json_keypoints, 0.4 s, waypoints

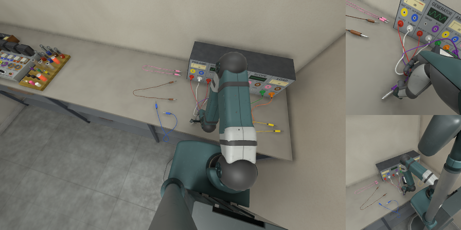R 406 123 877, 4 30 -95, 99 -11 0, 16, tips 17 25 107, 17 69 108, 6 44 74. Base. Camera -2 189 1756, 40 11 -91, 26 -96 0
{"arm": {"points": [401.2, 87.0, 991.9, 387.6, 124.7, 877.3, 423.6, 120.5, 877.4], "thumb": [17.1, 25.2, 106.5], "index": [17.3, 69.2, 107.8], "middle": [6.0, 43.6, 74.1]}, "base": [0.0, 0.0, 0.000]}

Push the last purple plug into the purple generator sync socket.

{"arm": {"points": [398.0, 87.0, 992.1, 383.4, 121.3, 876.6, 419.7, 118.2, 876.9], "thumb": [17.0, 24.7, 106.4], "index": [17.4, 69.0, 107.9], "middle": [5.7, 43.1, 73.9]}}
